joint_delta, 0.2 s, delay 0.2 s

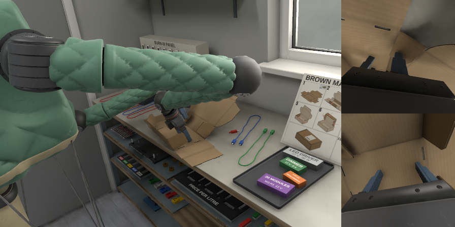R joints 75 28 -112 111 -135 74 -70, 657 -27 17, 34 -8 -94, -23 -97 0, 90. L joints 25 20 -30 99 48 -90 116, 756 74 48, 11 -43 -90, 97 -14 19, 0. Torso joints 779. Base. Camera -112 -1029 699, 53 74 -41, 77 -62 -13

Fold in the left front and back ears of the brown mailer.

R493499497491499492498501 L454548524570549449504501 T499 B500500500
